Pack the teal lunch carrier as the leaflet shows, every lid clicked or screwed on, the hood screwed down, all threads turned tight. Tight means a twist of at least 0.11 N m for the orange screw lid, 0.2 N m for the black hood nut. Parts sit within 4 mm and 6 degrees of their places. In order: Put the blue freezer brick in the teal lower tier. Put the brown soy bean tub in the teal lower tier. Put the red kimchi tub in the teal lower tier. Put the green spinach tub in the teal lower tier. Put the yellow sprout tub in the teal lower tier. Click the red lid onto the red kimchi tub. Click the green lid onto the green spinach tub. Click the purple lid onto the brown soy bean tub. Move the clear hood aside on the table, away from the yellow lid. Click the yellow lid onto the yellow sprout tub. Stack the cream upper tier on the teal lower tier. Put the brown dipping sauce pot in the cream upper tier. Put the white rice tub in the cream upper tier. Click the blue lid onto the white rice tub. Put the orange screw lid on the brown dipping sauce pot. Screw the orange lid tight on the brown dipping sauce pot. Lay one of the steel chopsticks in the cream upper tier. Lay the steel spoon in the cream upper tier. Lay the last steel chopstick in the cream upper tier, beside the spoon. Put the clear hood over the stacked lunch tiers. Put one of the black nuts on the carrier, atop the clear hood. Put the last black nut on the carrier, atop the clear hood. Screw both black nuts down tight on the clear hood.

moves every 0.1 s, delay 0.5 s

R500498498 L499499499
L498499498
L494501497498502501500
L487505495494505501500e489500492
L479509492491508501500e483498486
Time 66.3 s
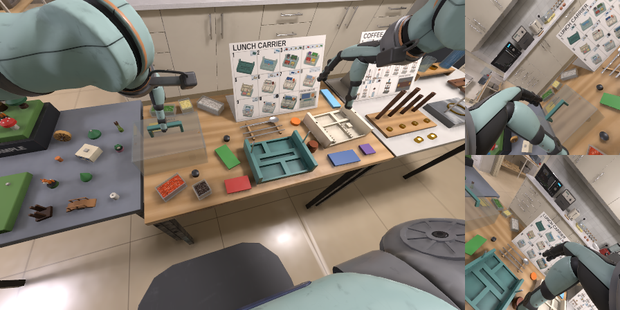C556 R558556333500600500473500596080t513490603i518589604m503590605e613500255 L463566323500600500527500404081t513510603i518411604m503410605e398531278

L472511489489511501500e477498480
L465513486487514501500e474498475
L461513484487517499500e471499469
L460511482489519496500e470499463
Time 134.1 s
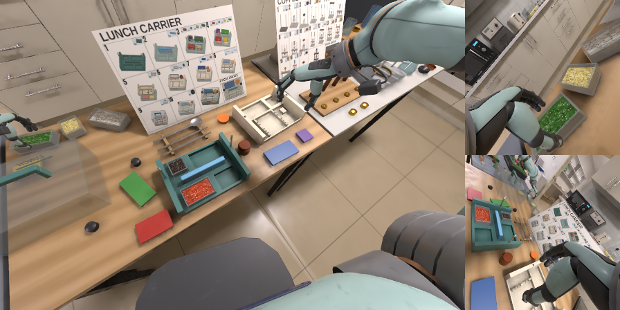C559 R542573332500600500411500545055t512505605i518573606m503573605e619519276 L351617331500600500531500405055t513494604i518427606m503427605e370548240

Lt501486499i500505499m500504499
Lt501485499i500509499m500505499
L501497499
L501488499t500486498i500510499m500507499
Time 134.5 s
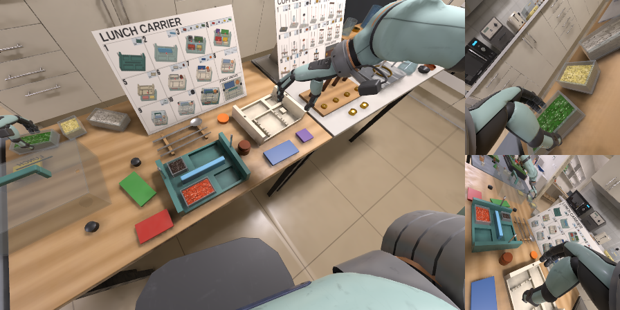C559 R542573332500600500411500545055t512505605i518573606m503573605e618519276 L351618331500600500531500405051t513494604i518431606m503431605e370549240

L501478499
L501465499
L501454499
L501447499
L503445499e501476497
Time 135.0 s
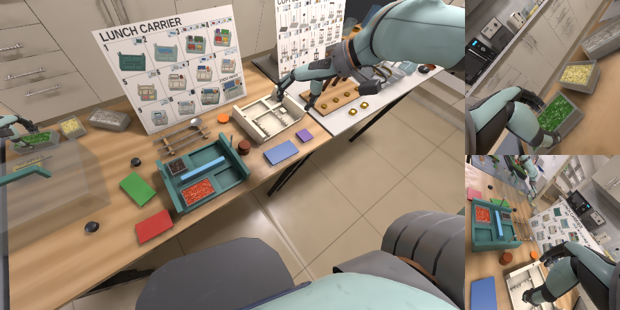C559 R542573332500600500411500545055t512505605i518573606m503573605e619519276 L351618330500600500531500405048t513491605i518431605m503431605e370548240

L513449498
L525456497500499500500
L539474497500498500500
L550491497500497499500
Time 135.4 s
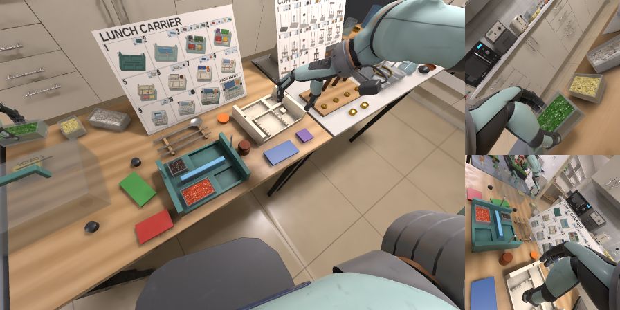C559 R542573332500600500411500545055t512505605i518573606m503573605e619519276 L351604330500600500531500405047t513491604i518432605m503431605e369542237

L554502497t501485499i499509499
L555506497499498500500
L555508496499497500500
L555507497500498499500
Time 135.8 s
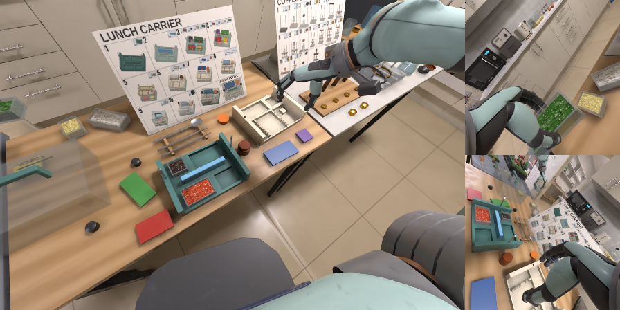C559 R542573332500600500411500545055t512505605i518573606m503573605e619519276 L357583330500600500532500405047t513491604i518432605m503432605e369532234

L554507497500498499500
L554508496500498500500e509502525
L554508496500498500500e513500530
L554507496500498499500
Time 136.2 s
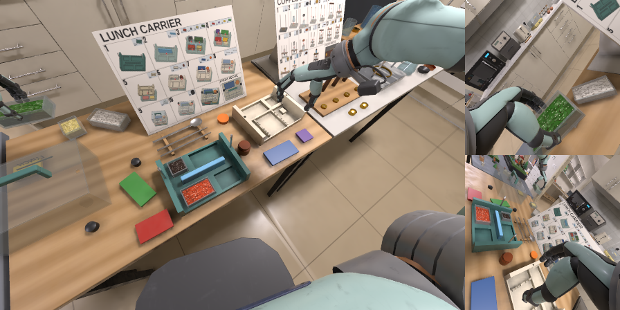C559 R542573333500600500411500545055t512505605i518573606m503573605e618519276 L379583329499600500536500407047t513491604i518432605m503432605e370530234

L553507496500498499500
L553507497500497500500
L554507496
L554507496499498499500
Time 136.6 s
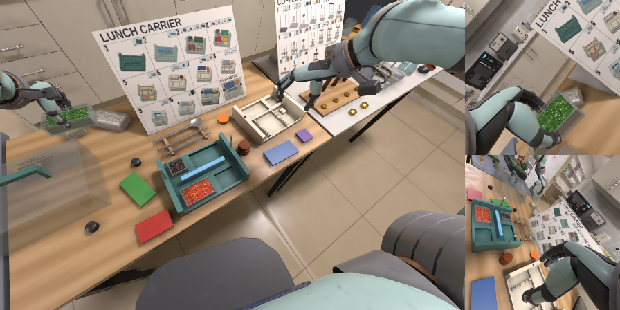C559 R542573333500600500411500545055t512505605i518573606m503573605e618519276 L403587327499600500539501408047t513491605i517432605m503432605e373531243

L553507496499498499500
L553507496500498500500
L553507496500498500500
L553507496500498499500
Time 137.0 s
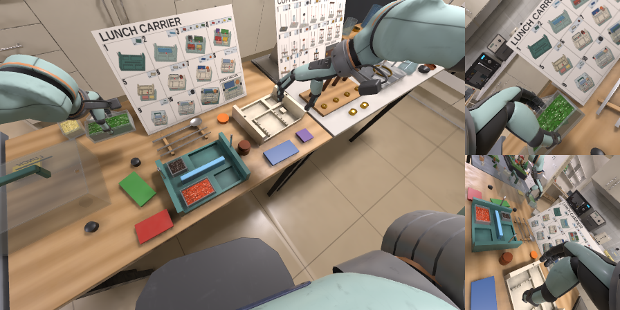C559 R542573332500600500411500545055t512505605i518573606m503573605e618519276 L427591326500600501543501410047t513491605i517432605m503432605e380531257

L553507496500497499500
L552507496501497500500
L546513496
L537519497500499499500
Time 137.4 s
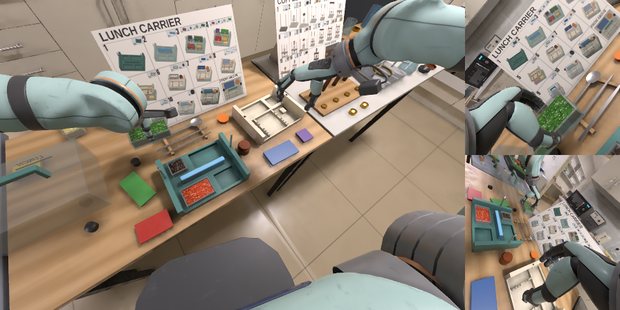C559 R542573332500600500411500545055t512505605i518573606m503573605e618519276 L451595324500600500545500411047t513491605i517432605m503432605e395532273

L521521498
L507519498
L501510498
L499502499
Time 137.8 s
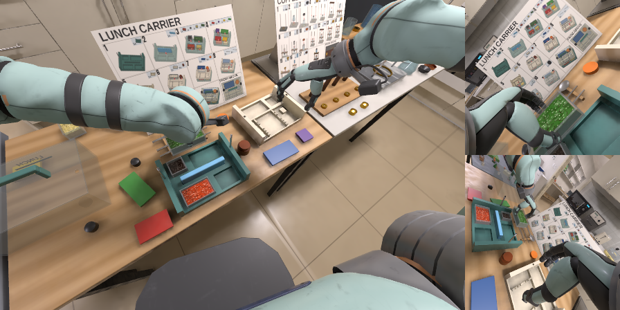C559 R542573332500600500411500545055t512505605i518573606m503573605e618519276 L475599323500600500549500413047t513491605i517432605m503432605e417532284

hold
hold
hold
hold
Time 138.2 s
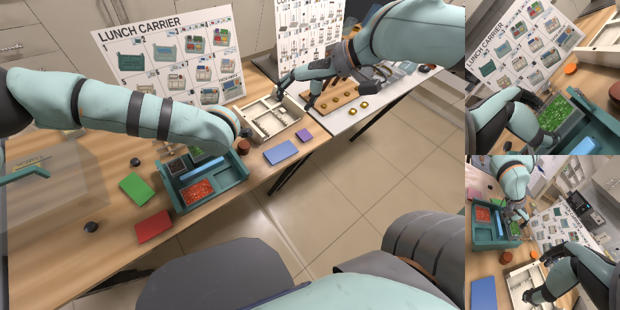C559 R542573332500600500411500545055t512505605i518573606m503573605e618519276 L485608322500600500550500414047t513491605i517432605m503432605e428538288

hold
hold
hold
L499498498
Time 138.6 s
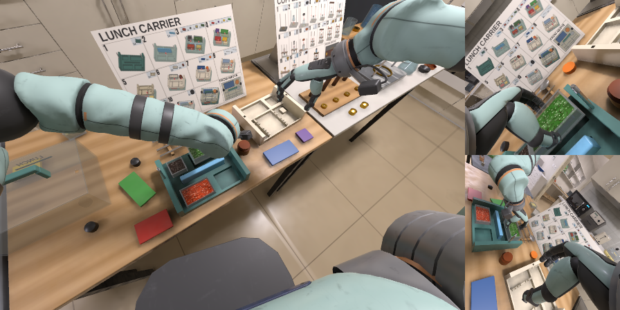C559 R542573332500600500411500545055t512505605i518573606m503573605e618519276 L485609322500600500550500413047t513491605i517432605m503432605e428539288

hold
L499498499
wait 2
L499499499500500501500
L499501498
L499503498500500501500
L499504498500500502500
L499503498
L500503499
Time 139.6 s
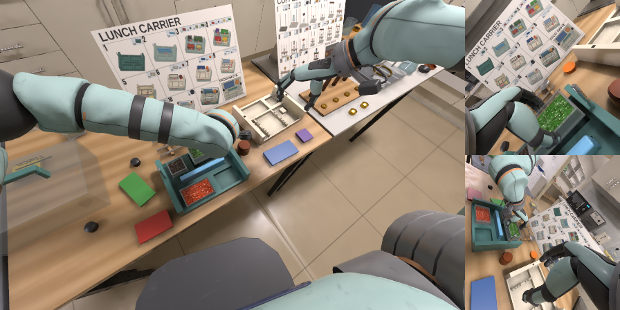C559 R542573332500600500411500545055t512505605i518573606m503573605e618519276 L485609322500600500550500413047t513491605i517432605m503432605e428539288

L500504499
L499504499
L499503498500500500500
L499503498
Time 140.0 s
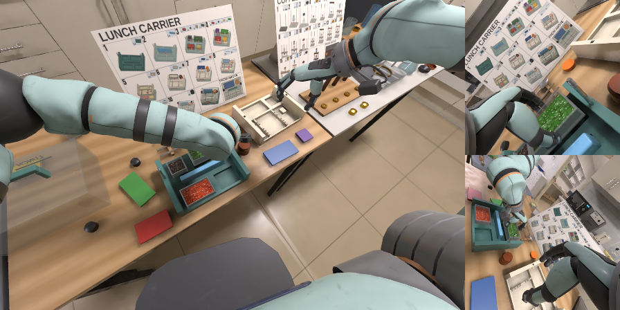C559 R542573332500600500411500545055t512505605i518573606m503573605e618519276 L485611322498600500550501413047t513491605i517432605m503432605e429540288

L499505498
L500504499
L500504499
L499503499
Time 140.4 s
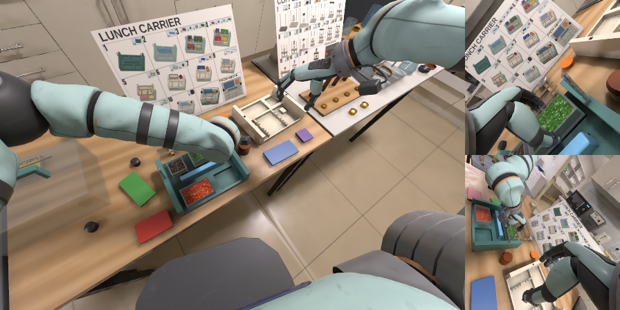C559 R542573332500600500411500545055t512505605i518573606m503573605e618519276 L485614322498600500550501413047t513491605i517432605m503432605e430542288

hold
hold
Lt500485498i500508499m501505499
L500500499t500493500i500504500m500502500
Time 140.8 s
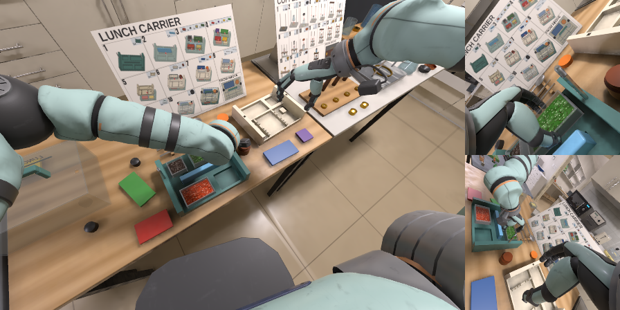C559 R542573332500600500411500545055t512505605i518573606m503573605e618519276 L485616321497600499550501413047t513492605i517432605m503432605e430543288

Lt500501500i500499500m499500500
L499499499m500499500
Lt500502500i500499500m500498500
Lt500502500i500498500m500498500
Lt500503500i500497500m500497500
Lt500503500i500497500m500497500
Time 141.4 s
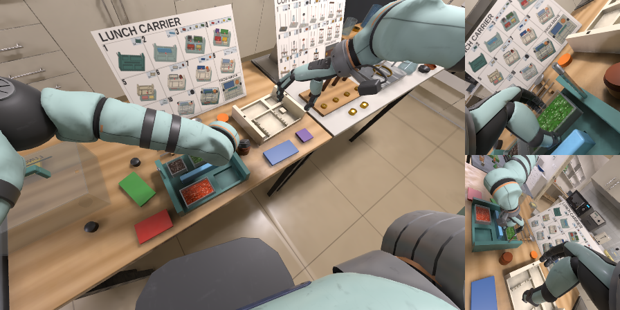C559 R542573332500600500411500545055t512505605i518573606m503573605e618519276 L485617322498600499550501413049t513492605i517431605m503431605e430544288

hold
hold
hold
hold
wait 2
